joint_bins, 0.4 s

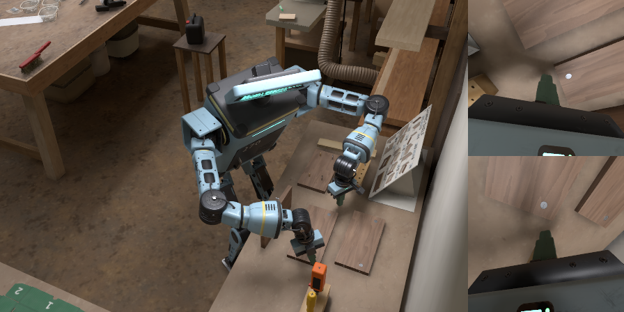R joints 112 32 -97 86 79 -66 77, 614 -150 845, 24 14 -96, 34 92 22, 0. L joints 119 34 -106 108 86 -76 -112, 467 136 840, 0 1 -100, -11 -99 -1, 0. Torso joints 397. Base. Camera 1300 -910 2312, -62 40 -68, 58 81 -5

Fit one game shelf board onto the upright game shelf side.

129 128 129 129 128 127 128 0 131 127 127 132 130 128 88 0 126 128 128 128
